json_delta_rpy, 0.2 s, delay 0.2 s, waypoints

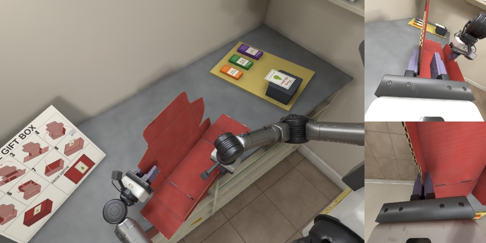R 387 147 57, 4 0 -100, 96 27 4, 3. L 508 380 148, 33 -94 -1, -93 -33 14, 28. Base. Camera 170 409 880, 49 -26 -83, -57 -82 -8

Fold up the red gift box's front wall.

{"right": {"position": {"x": 0.2, "y": 0.0, "z": -3.9}, "rotation": {"roll": -0.4, "pitch": 1.4, "yaw": -0.6}, "grip": 0.00}, "left": {"position": {"x": -15.3, "y": 52.6, "z": -4.2}, "rotation": {"roll": -0.9, "pitch": 6.1, "yaw": 0.0}, "grip": 0.01}, "base": {"forward": -0.4, "left": 0.0, "turn_left": 0.0}}
